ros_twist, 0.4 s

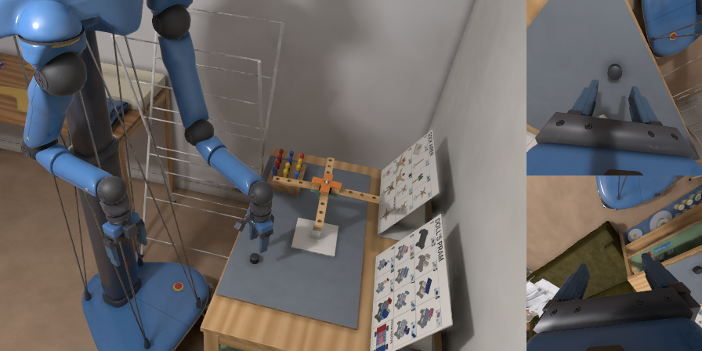R 225 -236 973, 14 -2 -99, 14 99 0, 94. L 501 74 877, 1 1 -100, -85 53 0, 56. Base. Camera 927 -877 2004, -32 71 -63, 88 46 7

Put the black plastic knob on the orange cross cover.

right_twist: {linear: {x: 0.000, y: 0.000, z: 0.000}, angular: {x: 0.00, y: 0.00, z: 0.00}}
right_gripper: {position: 0.094}
left_twist: {linear: {x: -0.010, y: -0.020, z: -0.085}, angular: {x: 0.00, y: 0.03, z: 0.06}}
left_gripper: {position: 0.056}
cmd_vel: {linear: {x: 0.000, y: 0.000}, angular: {z: 0.000}}
